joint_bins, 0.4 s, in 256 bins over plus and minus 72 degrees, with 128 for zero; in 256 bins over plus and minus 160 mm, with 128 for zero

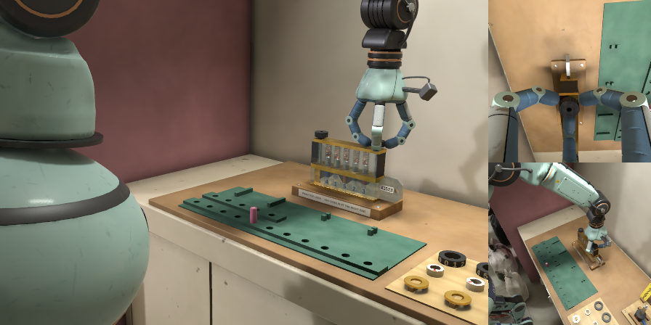R joints 9 44 82 2 46 -158, 556 -90 123, -1 1 -100, -85 53 1, 31, tips 0 -24 133, 20 11 132, -21 11 132. Torso joints 275. Base. Camera -265 -565 341, 68 68 -26, 71 -70 1

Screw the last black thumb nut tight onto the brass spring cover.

128 128 128 128 128 114 54 128 128 128 128 128 128 128 128 128 128 128 128 128
